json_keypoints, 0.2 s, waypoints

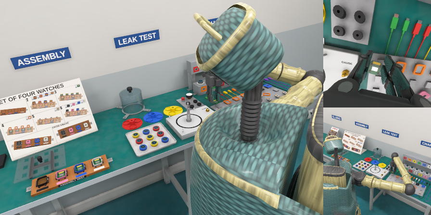R 426 -589 840, 0 -1 -100, -55 -83 0, 33. Base. Camera -88 483 1459, 57 -67 -49, -79 -60 -11
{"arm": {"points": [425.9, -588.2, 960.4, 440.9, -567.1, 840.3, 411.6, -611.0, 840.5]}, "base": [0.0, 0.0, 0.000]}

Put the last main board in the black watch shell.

{"arm": {"points": [447.6, -550.2, 976.8, 461.4, -530.8, 856.7, 434.1, -571.7, 857.0]}}
